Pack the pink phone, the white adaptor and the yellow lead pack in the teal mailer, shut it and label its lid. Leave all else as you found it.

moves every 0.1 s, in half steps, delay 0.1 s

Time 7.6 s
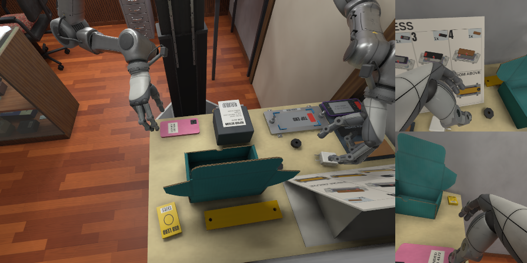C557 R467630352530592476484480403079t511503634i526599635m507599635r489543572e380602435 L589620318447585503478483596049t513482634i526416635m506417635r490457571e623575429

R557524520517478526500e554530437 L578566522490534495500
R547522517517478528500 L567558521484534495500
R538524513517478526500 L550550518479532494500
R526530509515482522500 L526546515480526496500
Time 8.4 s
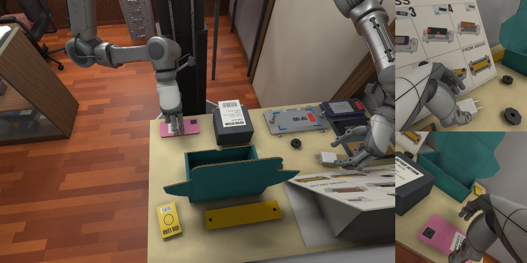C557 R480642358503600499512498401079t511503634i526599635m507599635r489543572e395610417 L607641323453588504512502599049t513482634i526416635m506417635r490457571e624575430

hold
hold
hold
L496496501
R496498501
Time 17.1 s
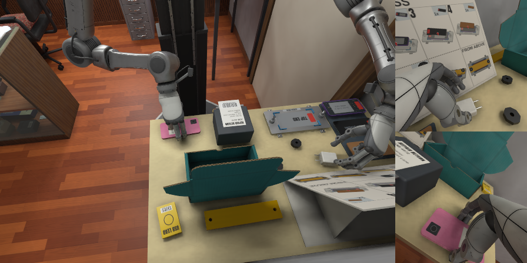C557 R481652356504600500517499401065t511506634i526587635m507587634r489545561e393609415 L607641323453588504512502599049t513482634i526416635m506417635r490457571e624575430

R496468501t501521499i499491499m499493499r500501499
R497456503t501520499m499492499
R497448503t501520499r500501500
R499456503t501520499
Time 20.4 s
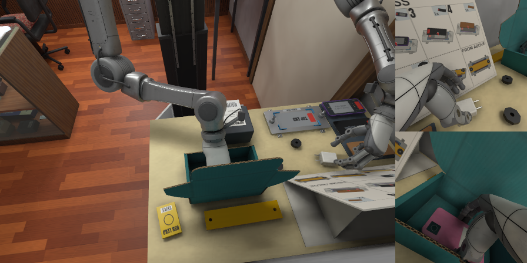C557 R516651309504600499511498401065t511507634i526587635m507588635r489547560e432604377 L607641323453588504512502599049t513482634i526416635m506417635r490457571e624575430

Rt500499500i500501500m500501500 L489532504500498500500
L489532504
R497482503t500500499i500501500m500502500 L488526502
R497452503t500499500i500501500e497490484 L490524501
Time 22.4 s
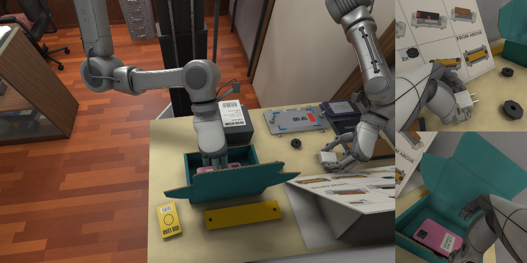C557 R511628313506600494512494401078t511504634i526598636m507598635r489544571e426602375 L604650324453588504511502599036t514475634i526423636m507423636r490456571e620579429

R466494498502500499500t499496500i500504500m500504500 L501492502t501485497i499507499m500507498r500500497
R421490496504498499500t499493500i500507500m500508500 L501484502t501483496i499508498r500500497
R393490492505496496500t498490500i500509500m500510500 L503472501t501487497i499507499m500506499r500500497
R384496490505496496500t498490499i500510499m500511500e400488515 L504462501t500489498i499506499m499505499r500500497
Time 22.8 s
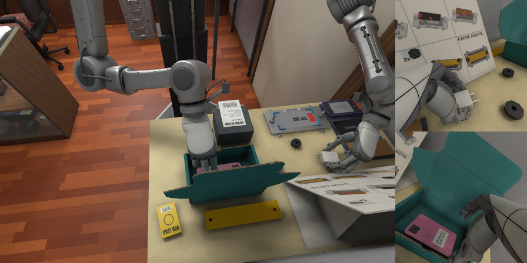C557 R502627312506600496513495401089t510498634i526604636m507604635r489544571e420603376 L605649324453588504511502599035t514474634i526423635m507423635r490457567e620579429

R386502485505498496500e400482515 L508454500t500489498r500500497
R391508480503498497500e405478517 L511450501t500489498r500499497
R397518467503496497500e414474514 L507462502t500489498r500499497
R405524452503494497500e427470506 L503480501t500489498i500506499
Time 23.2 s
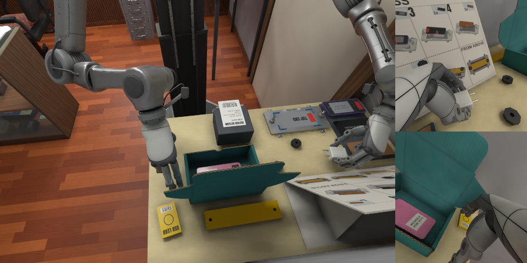C557 R479628309509600499515498401104t509490633i526612635m507613635r489544571e399600380 L607640324453588504511502599036t514475634i525423635m506423635r490456563e623575431

R430526432503492495500e456468487 L498494501t500488498r499499498
R460528412501492496500e487470464 Lt500488497r499498499
R496524401500490494500 Lt500488497
R528520401500490494500 Lt500489497
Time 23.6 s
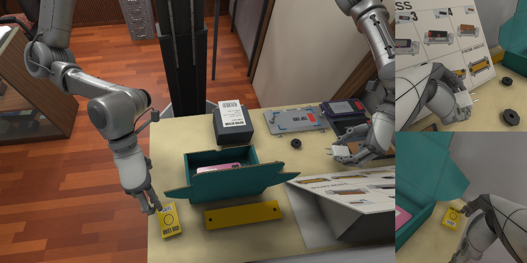C557 R467634294512599502521499402104t509490633i526612635m507613635r489544571e389593378 L607639324453588504511502599036t514475634i526423635m506423635r489454560e624574431

R543524415500488494500 Lt500489498
R545534437498488494500 Lt500489498
R530528463498490494500 Lt500489498
R515512487 Lt500489498
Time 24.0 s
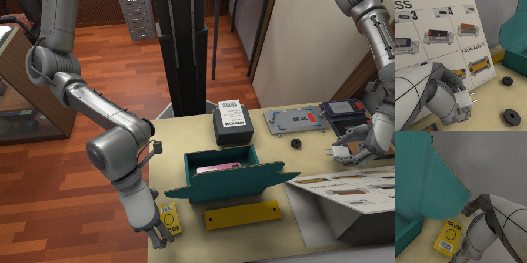C557 R475641277516599504529499404104t509490633i526612635m507613635r489544571e398590367 L607639323453588504511502599036t514475634i526423635m506423635r489454561e624574431

Lt499489498
Lt499489498
Lt499488498
Lt499488498
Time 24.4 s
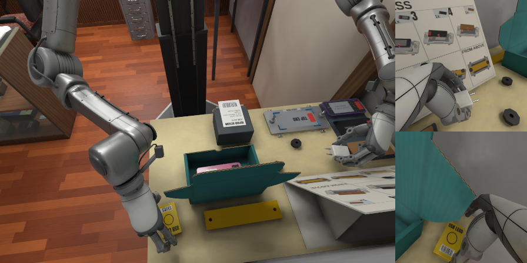C557 R476641276517598504530499405104t509490633i526612635m507613635r489544571e400589365 L607639324453588504511502599036t514475634i526423635m506423635r489454561e624574431

R501500502 Lt499488498
R501500504 Lt499489497
Lt499489497
Lt499489497m500505498
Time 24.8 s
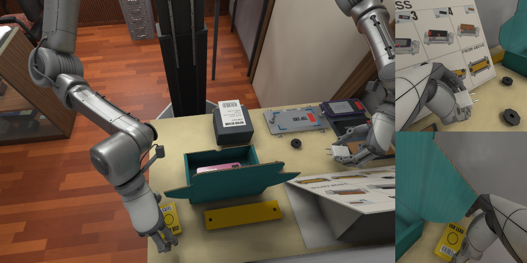C557 R476641277517598504530499405104t509490633i526612635m507613635r489544571e400590365 L607639323453588504511502599036t514475634i526423635m506423635r489454561e624574431

Lt499489498
Lt499489498
L489492499499496498500t499489498
L463478489503488495500t499488498
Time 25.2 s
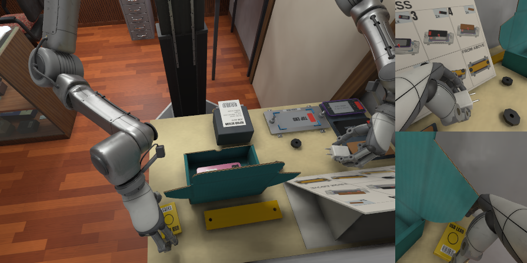C557 R476641277517598504530499405104t509490633i526612635m507613635r489544571e400590366 L607639323453588504511502599036t514475634i526423635m507423635r489454561e624574431

L435466479506480494500t499488498
L407462473505478496500t499487497i499506499m500506499
L390466472503480497500t499485496i499507498
L383472476502480499500t499483496i499508498m500507498
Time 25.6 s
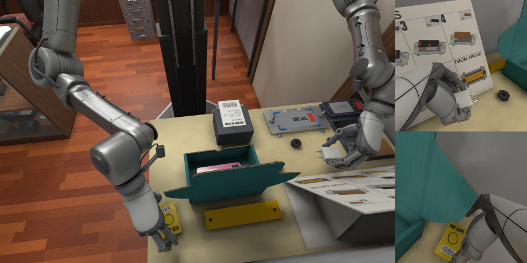C557 R476641277517598504530499405104t509490633i526612635m507613635r489544571e400590366 L593633319456590501498498600035t514475634i526423635m507423635r489454561e624575432

L383474480500480500500t499484496m500508497
L383478489501480502500t499484496
L382478493501480502500t499484496
L384482497501480502500t499484496
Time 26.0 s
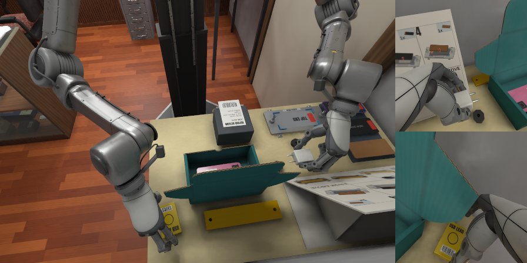C557 R476641277517598504530499405104t509490633i526612635m507613635r489544571e401590366 L569628315456590496484497599035t514474634i526423635m507423635r489454561e613586428

L382486497499480503500t499484496
L380488498499478503500t499484496
L379490496499478503500t499484496
L381494494497478503500t498484496
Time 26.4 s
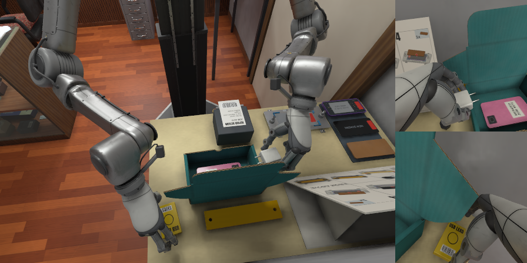C557 R476641277517598504530499405104t509490633i526612635m507613635r489544571e401590366 L544626314456589489469497595035t514475634i526423635m507423635r489454561e596599425

L383498489497478503500t498484496
L383502482498478501500t498484496e388528464
L385506475497478499500t498484496m500507498e411508450
L389512468495474497500t498484496e435490434
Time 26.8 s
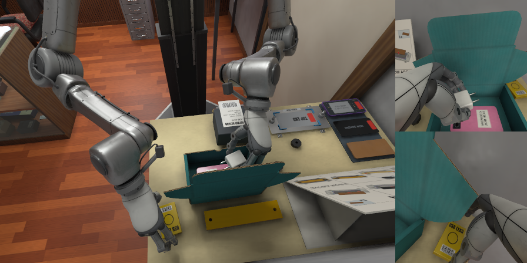C557 R476641277517598504530499405104t509490633i526612635m507613635r489544571e401590366 L520626310457588480454497589035t514475634i526423635m507423635r489454561e573607419

L404522467495474497500t498484496e454478428
L436542478497478497500t498484496e465484450
L469558489497484497500t498484496e472496484
L491572499t498484496e480506504
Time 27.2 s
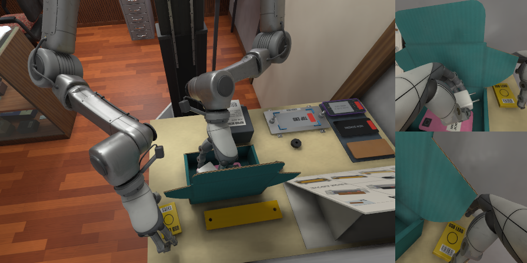C557 R476642276517598504530499405104t509490633i526612635m507613635r489544571e401590366 L503633304463588471440501580035t514475634i526423635m507423635r489454561e562605408

L501572504t498484496e489508512
L504560505t498484496e493506511
L503540503t498484496e495502504
L503520501t498485496
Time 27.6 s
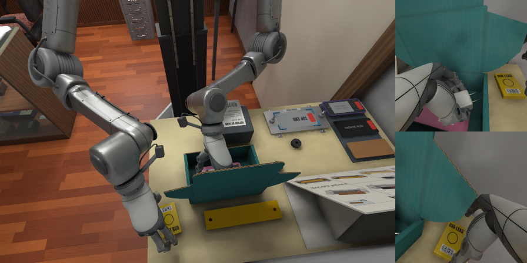C557 R476641277517598504530499405104t509490633i526612635m507613635r489544571e400590366 L502646304464588470438502579035t514475634i526423635m507423635r489454561e559606410

L503504501500498500500t497489498i500505499m499505499
Lt497489498
Lt497489498
Lt497488497
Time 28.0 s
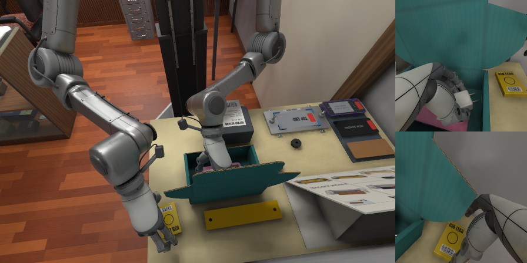C557 R476642277517598504530499405104t509490633i526612635m507613635r489544571e400590366 L502648304465588470438502578036t514475634i526423635m507423635r489454561e558607410

Lt497488497
L503500503t497488497
L505500503t497488497i499505499
Lt497489497
Lt497489497
Lt497489498
Lt497490498
R501496504 Lt499495500i500502500m500502500
R502496506498500501500 Lt500500499i500499500m500499500
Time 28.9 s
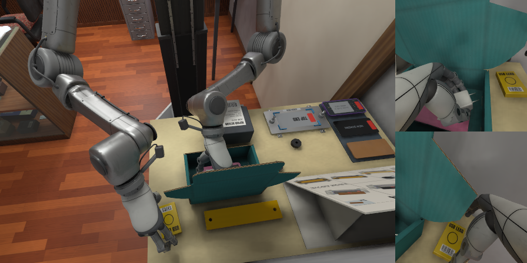C557 R476642277517598504530499405104t509490633i526612635m507613635r489544571e401590366 L503648304465588469438502578036t514475634i526423635m507423635r489454561e558607410

L501498502t500501500
L501496502i500499500m500499500
L501476502t500501500i500499500m500499500
L501446502t500501500i500498500m500498500
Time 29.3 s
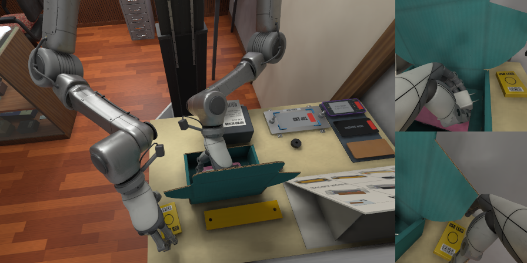C557 R476641277517598503530498405104t509490633i526612635m507613635r489544571e400590366 L503648304465588470437502578039t514477634i526422635m507422635r489454561e558607410

L501420504t499503500i500496500m500496500e512490484
R501496504 L501408504m500496500r500501503e521484473
L509400510499502504500t500503500r500501506e543474463
L519396519500502506500i500499500e559470467
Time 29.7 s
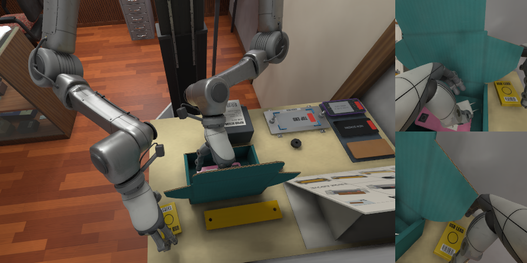C557 R476641277517598503530498405104t509490633i526612635m507613635r489544571e400590366 L503634304464588469437502578045t514479634i526418635m507418635r489454561e561605407

L532394530500502508500r500501506e559474479
L542398535500504508500r500501505e553482494
L553404536500504508500r500501504e553484502
L561406533499506509500e556482505
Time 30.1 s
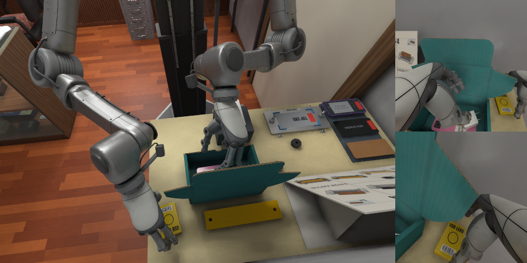C557 R476641277517598503530498405104t509490633i526612635m507613635r489544571e400590366 L509613309459586470439499579047t513481634i526417635m507417635r489456569e572600404

L572412528499508509500e564478509
L581420523499508509500e569476514
L589428516497508509500e575472518
L596436512497508509500
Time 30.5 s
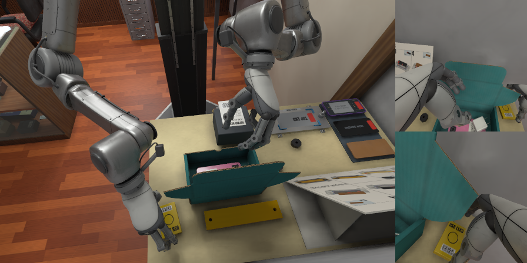C557 R476641277517598503530498405104t509490633i526612635m507613635r489544571e400590366 L522595314453583471442496582048t513481634i526417635m507417635r489456571e585597406

L602446505495510510500
L608456502493510511500
L611466501493510511500
L613476498490508509500e573466559
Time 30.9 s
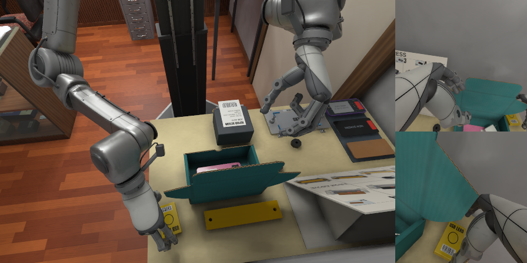C557 R476641277517598503530498405104t509490633i526612635m507613635r489544571e400590366 L543583315445578471449495586048t513481634i526417635m507417635r489456571e601591413

L615488497488508508500
L615496499488508508500
L616506501484510509500
L612514502482510510500
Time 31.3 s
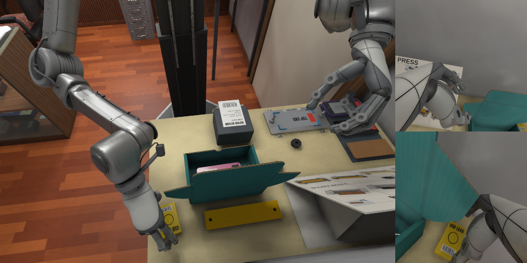C557 R476641277517598503530498405104t509490633i526612635m507613635r489544571e400590366 L566580314438573470455498589048t513481634i526417635m507417635r489456571e615584427

L595522503476508510500
L570528503469508508500
L523538493475506506500
L474544479488502502500
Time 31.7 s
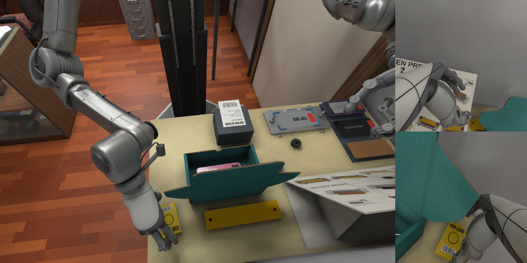C557 R476641277517598503530498405104t509490633i526612635m507613635r489544571e400590366 L586584314431563464461510592048t513481634i526417635m507417635r489456571e621581441

L444548469
L437548467
L454534479
L477514493
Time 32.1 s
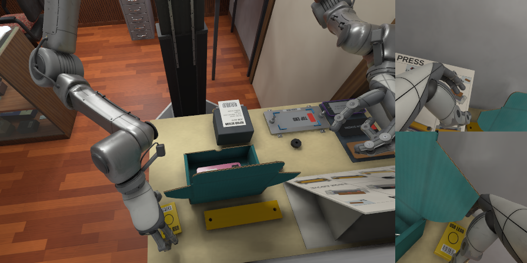C557 R476641277517598503530498405104t509490633i526612635m507613635r489544571e400590366 L578594308430560462462515591048t513481634i526417635m507417635r489456571e613589437

hold
hold
hold
hold
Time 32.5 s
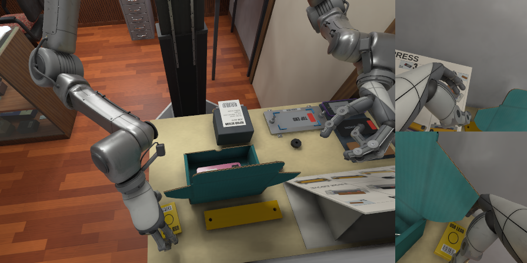C557 R476641277517598503530498405104t509490633i526612635m507613635r489544571e400590366 L576596307430560461462515591048t513481634i526417635m507417635r489456571e610591436

R498498501
L496498501
hold
hold
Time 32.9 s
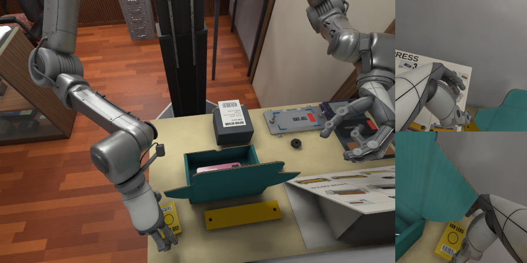C557 R476641277517598503530498405104t509490633i526612635m507613635r489544571e400590366 L575596307430560461462515591048t513481634i526417635m507417635r489456571e610591436

R498498501
hold
R499502503t500502501i500498501m500497500 Lt500498500i500502500m500503500
R499518504500502500500 Lt501496500i500505500m500505500
R499534504m500498500 Lt501496500m500505500
R499536503 Lt501496500
R501530502500500500500 Lt500497500m500502499
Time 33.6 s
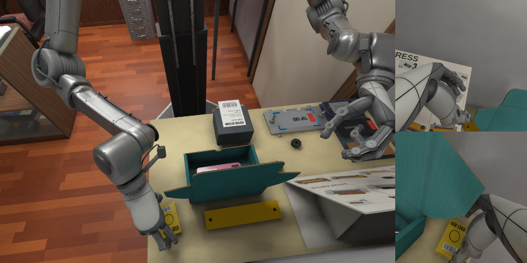C557 R476645277517598503530498405102t509492634i526611636m507610635r489544571e401591367 L575596307430560461462515591040t514478634i526422635m507421635r489456571e610591436

R501526502 Lt500502500m500501500
R503522503 Lt500500501i500501500
R501512502 Lt500496500i499502500m500502500
Lt500500501i500499500m500499500
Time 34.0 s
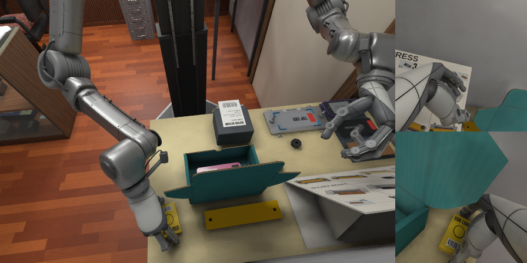C557 R476651277517598504530499405102t509492634i526610636m507610635r489544571e404593368 L575596307430560461462515591038t514477634i526423635m507423635r489456571e610591436

Lt500499500i500500501m500499500
Lt500501500m500499500
Rt500502500m500497500 Li500501500
Rt501505500i500496500m500494500
Rt501508500i500493500m500490500
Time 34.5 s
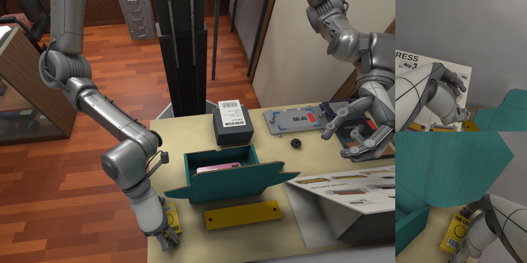C557 R477651277517598503530498405101t509493634i526610636m507610635r489544571e404593368 L575596307430560461462515591036t514475634i526423636m507423635r489456571e610591436

R499500503t502510500i500491500m500488501
Rt502510500i500491499m499489500
Rt501504500i500492499m499495500
Ri500502500m499499500
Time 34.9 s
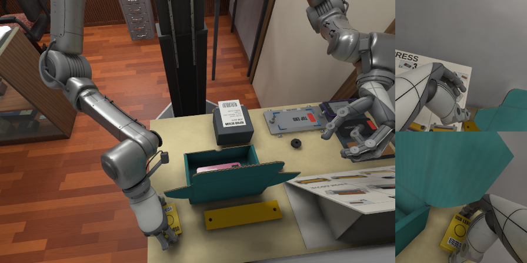C557 R477651277517599503530498405082t511502634i525600636m507601635r489544571e404593368 L575596307430560461462515591036t514476634i526424635m507423635r489456571e610591436

Rt500509501i500501501m500498500r500500499
Rt501515501i500497501m500495500r500500497
Rt500516500i500494501m500493500
R498500501t500515500i500494500m500492500r500500497
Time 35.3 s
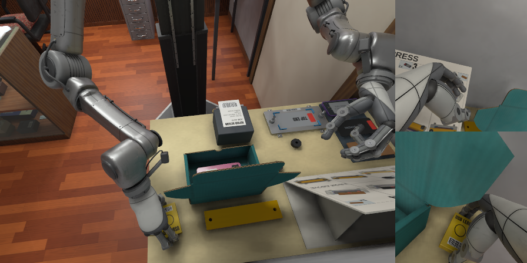C557 R476651277517599503530498405081t511503634i526601636m507600635r489544570e404593368 L575596307430560461462515591036t514476634i526424635m507423635r489456571e610591436

Rt500515500i499494501m500491500r500500497
Rt500514500r500500497
Rt500514500i499494501r500500497
Rt500514500r500501497
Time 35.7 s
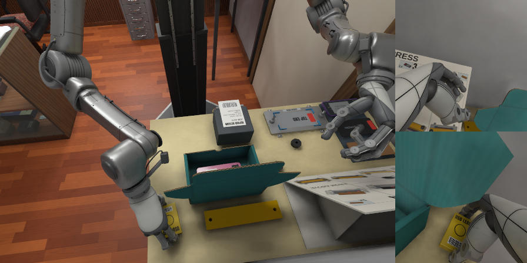C557 R476651277517599503530498405080t511504634i526600636m507600635r489544566e404593368 L575596307430560461462515591036t514476634i526424635m507423635r489456571e610591436

Rt500514500r500501497
Rt500514500r500501497
Rt500514500r500501498
R498498501t500514500
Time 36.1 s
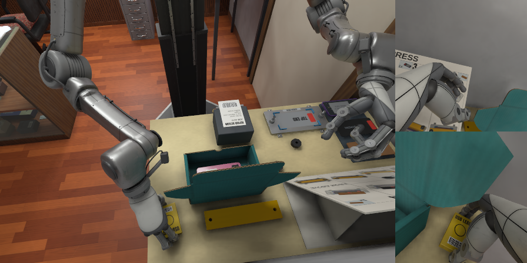C557 R476651277517598503530498405080t511504634i525600636m507600635r489545562e404593368 L575596307430560461462515591036t514476634i526424635m507423635r489456571e610591436

R498490501t500514500r500502499
R496478501t499514500
R496466501t499514500
R496458501t499514500
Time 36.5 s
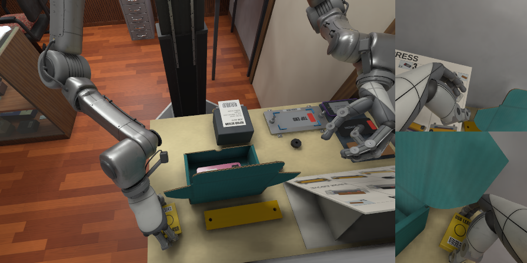C557 R476650277517598503530498405080t511504634i525600636m507600635r489547560e403593368 L575596307430560461462515591036t514476634i526424635m507423635r489456571e610591436

R496450501t499514500e484480484
R496452501t499514500
R496470501t499514500
Rt499514500i500494500
